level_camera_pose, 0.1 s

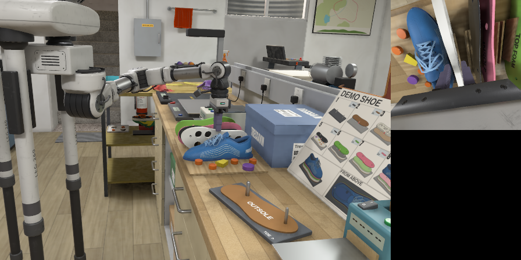R 100 337 1262, 0 100 0, -18 0 98, 26. Base. Camera 445, 1 27 96, 100 -4 0
R525584565500600500482500598026 B500500500

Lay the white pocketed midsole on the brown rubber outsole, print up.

R525591565500600500482500598026
